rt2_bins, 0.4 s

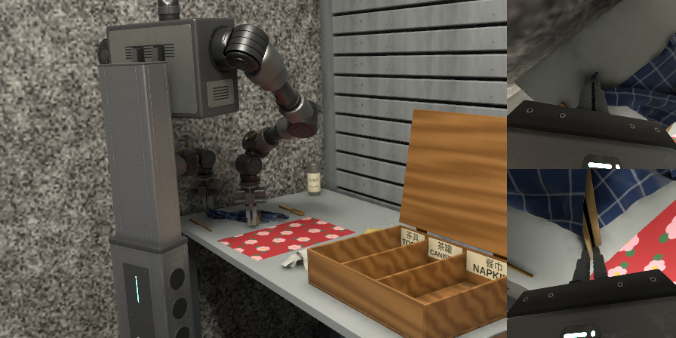R 360 -26 21, 0 0 -100, 53 -85 0, 8. L 397 205 27, 10 4 -99, 34 -94 0, 3. Base. Camera -1256 -1229 639, 79 58 -21, 58 -81 -6

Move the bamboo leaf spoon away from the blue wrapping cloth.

0 126 130 136 128 128 128 255 128 128 128 128 128 128 242 128 128 128
